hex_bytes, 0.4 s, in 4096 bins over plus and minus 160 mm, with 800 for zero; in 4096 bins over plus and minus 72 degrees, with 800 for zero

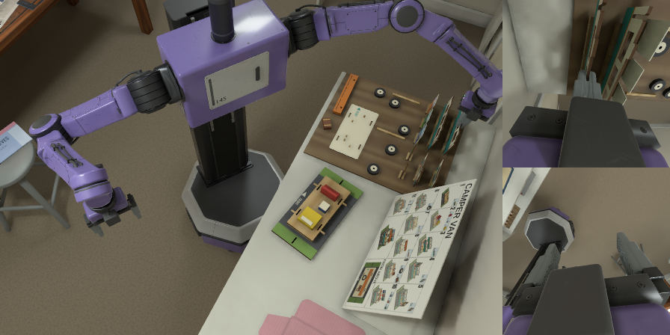R -377 1067 447, 0 100 0, -89 0 -47, 94. L 662 1207 844, -10 99 5, -88 -11 46, 3. Base. Camera 1298, -2 87 49, 100 3 0

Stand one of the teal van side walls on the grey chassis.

8008008008008008000009518D758981D807816FFF800800800
